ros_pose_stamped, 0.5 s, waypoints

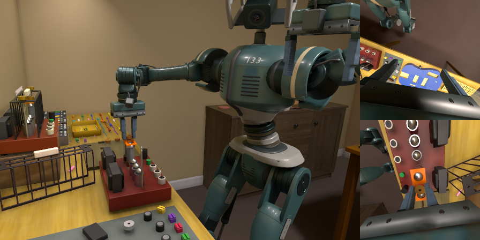R 433 -204 154, 0 0 -100, 100 -10 0, 25. L 252 332 408, 0 0 -100, 0 100 0, 110. Base. Camera 767 612 437, -54 -80 -25, -83 56 2
right_pose: {position: {x: 0.4334, y: -0.2039, z: 0.1538}, orientation: {x: -0.741, y: -0.671, z: -0.001, w: 0.001}}
right_gripper: {position: 0.0247}
left_pose: {position: {x: 0.2521, y: 0.3322, z: 0.4084}, orientation: {x: -0.001, y: 1.000, z: 0.000, w: 0.001}}
left_gripper: {position: 0.1100}
base: {forward: 0.0000, left: 0.0000, turn_left: 0.000}

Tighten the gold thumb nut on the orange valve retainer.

right_pose: {position: {x: 0.4335, y: -0.2045, z: 0.1540}, orientation: {x: -0.980, y: -0.201, z: -0.001, w: 0.003}}
right_gripper: {position: 0.0000}
left_pose: {position: {x: 0.2522, y: 0.3320, z: 0.4086}, orientation: {x: -0.001, y: 1.000, z: -0.001, w: 0.001}}
